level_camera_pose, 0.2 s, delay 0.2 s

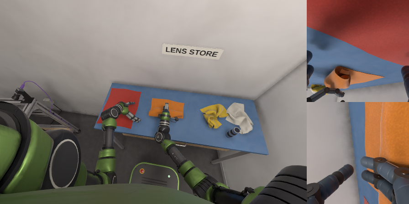R 91 798 444, 14 42 90, -7 91 -42, 10, tips 0 -15 146, 12 12 146, -12 12 146. L -128 835 422, 62 76 19, -29 0 96, 126, tips 0 75 146, 12 -74 147, -12 -74 147. Base. Camera 1710, 0 86 52, 100 0 0
R523699361514542590493591458010t500500500i500500500m500500500 L468709356562576519471500596126t500500500i500500500m500500500 B500500500

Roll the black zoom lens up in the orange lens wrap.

R523700363514542590494591458017i500508501m500509502 Lt500499500i500501500
